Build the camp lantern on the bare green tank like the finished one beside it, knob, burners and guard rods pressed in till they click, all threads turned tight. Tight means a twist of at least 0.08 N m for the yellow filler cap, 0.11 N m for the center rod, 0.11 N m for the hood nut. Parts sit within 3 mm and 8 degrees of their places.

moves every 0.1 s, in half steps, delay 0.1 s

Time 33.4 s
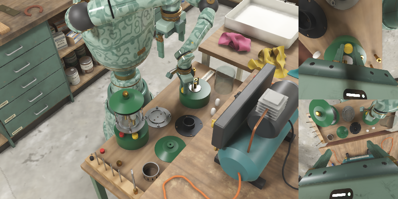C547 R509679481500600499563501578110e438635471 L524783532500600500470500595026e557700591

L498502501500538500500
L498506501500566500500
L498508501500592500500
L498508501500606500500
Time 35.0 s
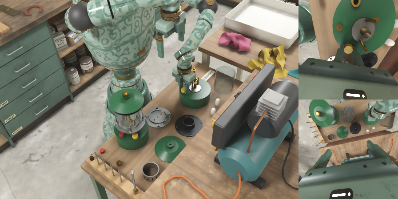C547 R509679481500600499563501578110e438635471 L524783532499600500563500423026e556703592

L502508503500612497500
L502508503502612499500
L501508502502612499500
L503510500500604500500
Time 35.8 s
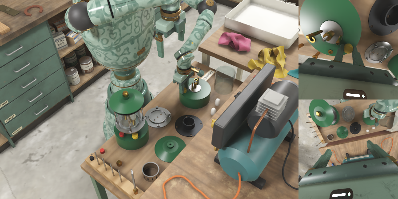C547 R509679482500600499563501578110e438635471 L524783532500600500428500430026e556705593

L503508500500544500500
L503508500502530499500
L501508502
hold
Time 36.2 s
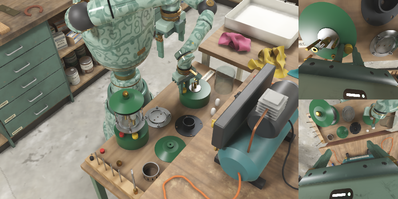C547 R509679481500600499563501578110e438635471 L524783532500600500416500446026e556705593

hold
R481512494500506500496 L501504502
R458528487500514500488 L501500502
R430544478500524500500 L501498502
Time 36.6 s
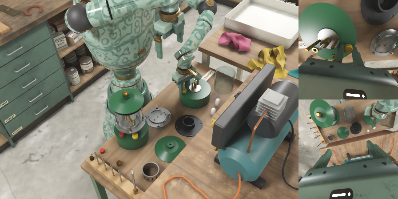C547 R506681481500600499565501576098e437635471 L524783532500600500415500447026e556705593

R409556473500530500491 L501498502499504498510
R398564472500534500500
R394566470501536502492 L498494501
R394566470501536502500 L498476501
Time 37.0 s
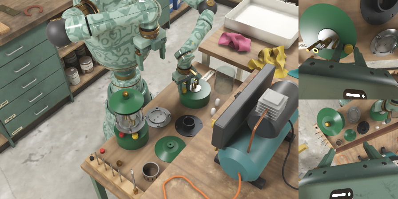C547 R485695474500600499582500557081e414646462 L524782532500600500415500448036e556705593

R396566468501536502491 L500450500
R394568470501536502500 L502416503
R393568468500536503491 L509392508
R393566468498536501500 L523384517501498502500
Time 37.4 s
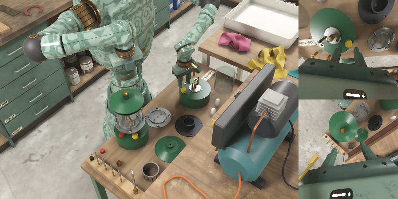C547 R465707469500600500593500537063e396656462 L525770532500600499415500448036e559699593

R394566470498536501491 L538394527501492502500
R397570470501536502500 L539420528501460502500
R400576470501538502492 L534448525503426500500
R409586473500536503500 L533464523503410500500
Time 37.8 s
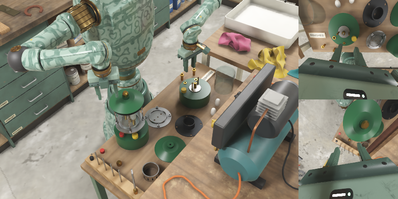C547 R444722462501600500599499511046e375673469 L532750537500600499426500433036e565684599

R422598476498530501500 L537470525500410500500
R443610481498518501500 L543470530500412500500
R460618487498508501500e480502520 L548472534500412500500
R478624491e501478494 L552472536500412500500
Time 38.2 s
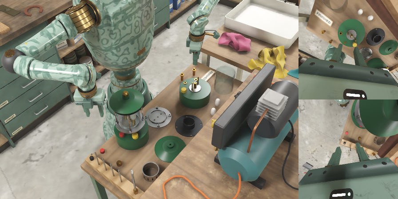C547 R429743458500600500600500493046e361684480 L540744543500600500482500402036e568675606

R491628494e527472469 L556472538501412502500
R498628497e545480456 L556472538501412502500
R500624500 L556472538500412500500
R500608500 L556472538500412500500
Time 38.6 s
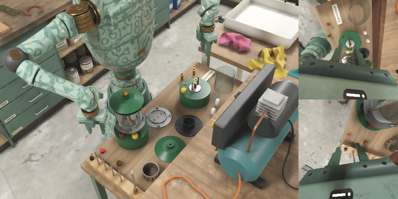C547 R427770457500600500600500493046e366679476 L552738550500600500545500411036e570667617

R502590499 L556472538500412500500
R502566499e539518478 L556472538500412500500e498466544
R503542500 L555472539500414500500e494466542
R500520503 L548474534500422500500
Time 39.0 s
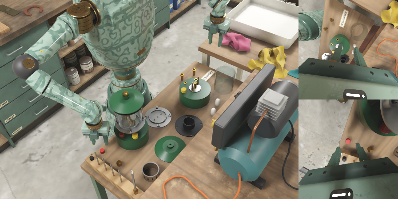C547 R427788458500600501600500493046e377682468 L565732559500600500593500463036e570659630

R500506500 L540478530500434500500
L530486523501452502500
L520492513500470500500
L509498506502486499500
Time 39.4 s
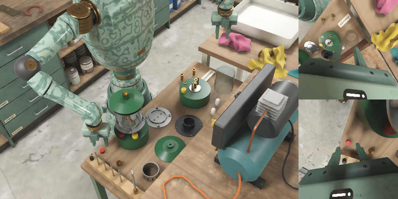C547 R427789458500600500600500493046e378682467 L572728564500600500600500500036e569656635

R500498500
hold
hold
R500516497
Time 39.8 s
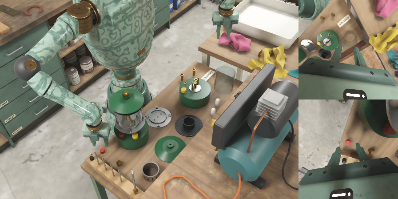C547 R427789458500600500600500493046e377682467 L572728564500600500600500502036e569656634

R498532494
R496544495
R499546498 L500498500
R501540502
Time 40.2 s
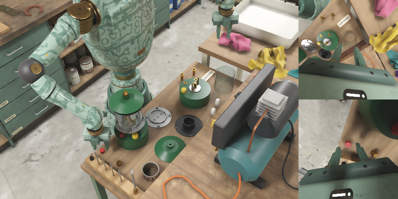C547 R427796457500600500600500493046e381684466 L572728564500600500600500502036e569656634

R500530503
R498516501
hold
R500498500
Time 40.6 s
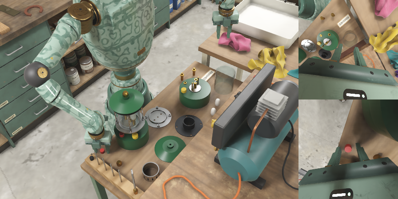C547 R427801457500600500600500493046e386688464 L572728564500600500600500502036e569656634

R500498500500500500460
R500498500500500500460
R500498500500500500460
hold
hold
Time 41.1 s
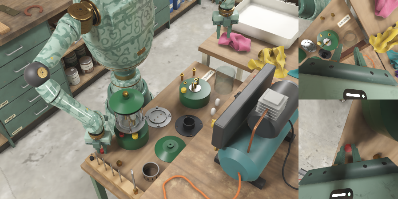C547 R427801457500600500600500493021e385688464 L572728564500600500600500502036e569656634

hold
R498476501
R498448501
R500414500
R500390500
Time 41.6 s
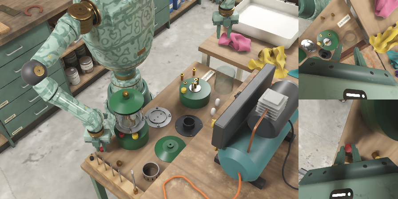C547 R427796457500600500600500493021e382685465 L572728564500600500600500502036e569656634

R498376501
R498372501
R500370500
R501370502
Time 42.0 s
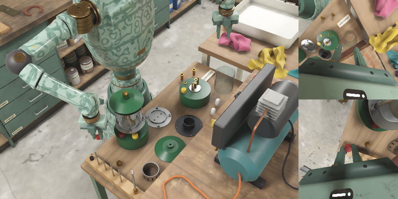C547 R427771457501600500600499493021e368678474 L572728564500600500600500502036e569656634

R502370503
R505372506
R518376517
R533384530
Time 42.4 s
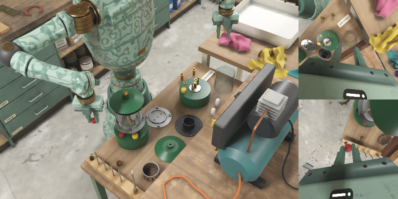C547 R428744457500600499600499493021e360675480 L572728564500600500600500502036e569656634

R556404551501496502500
R575426566503494500500
R589450578503494500500
R594468584502494499500
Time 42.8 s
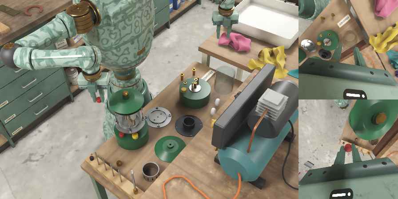C547 R438724466500600500600500495021e367674475 L572728564500600500600500502036e569656634

R596482588500494500500e618488433
R598488589e631488441
R598494589502496499500
R598504589502494499500
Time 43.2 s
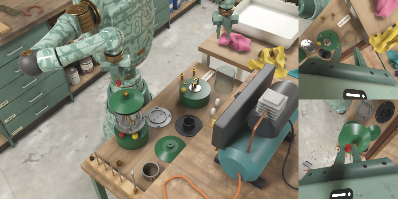C547 R458719484499600499600501498021e390672461 L572728564500600500600500502036e569656634

R598510589502494499500
R598516589502496499500
R596524588502496499500
R596530588502496499500
